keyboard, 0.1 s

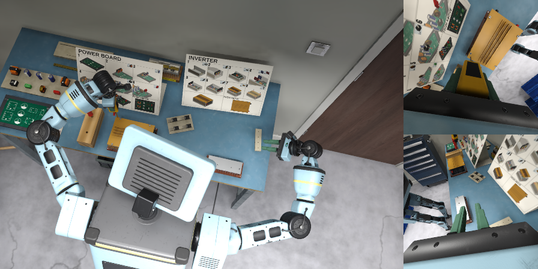R 371 1478 496, -77 57 27, 32 -1 95, 21. L -310 1486 678, -2 100 0, 4 0 -100, 42. Base. Camera 1738, 6 94 34, 100 -6 0

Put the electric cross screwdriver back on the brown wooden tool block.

L> a6 r6 s2 e4 x10
